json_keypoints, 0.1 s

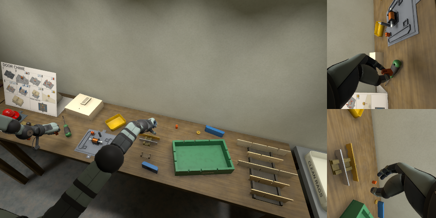R 707 -359 148, 16 -44 -89, 94 34 0, 34, tips 13 16 104, 20 62 106, 6 63 105, -8 34 55. L 547 210 105, 29 37 -88, -80 59 -1, 3, tips 13 -28 104, 13 -51 106, 6 -36 56, -8 -34 51. Base. Camera 122 -534 972, 67 15 -72, 26 -96 5
{"right": {"points": [687.5, -306.8, 254.6, 681.6, -368.3, 148.3, 732.2, -349.9, 148.5], "thumb": [12.5, 16.2, 104.4], "index": [20.2, 62.4, 105.6], "middle": [5.8, 62.9, 105.1], "ring": [-8.2, 33.7, 55.4]}, "left": {"points": [511.9, 165.5, 210.7, 537.2, 216.8, 104.5, 555.9, 203.1, 104.9], "thumb": [12.9, -27.9, 104.3], "index": [13.5, -50.9, 105.7], "middle": [5.5, -36.4, 56.3], "ring": [-8.4, -34.0, 50.6]}, "base": [0.0, 0.0, 0.000]}

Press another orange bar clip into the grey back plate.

{"right": {"points": [687.3, -307.0, 254.7, 681.5, -368.4, 148.3, 731.9, -350.1, 148.5], "thumb": [12.6, 15.9, 104.4], "index": [20.2, 62.6, 105.6], "middle": [5.7, 62.9, 105.0], "ring": [-8.3, 33.8, 55.1]}, "left": {"points": [505.6, 145.7, 229.2, 538.9, 191.8, 123.1, 553.2, 177.8, 123.4], "thumb": [13.9, -40.5, 100.5], "index": [15.3, -38.3, 101.5], "middle": [5.5, -36.4, 54.2], "ring": [-8.4, -34.0, 48.9]}, "base": [0.0, 0.1, 0.000]}
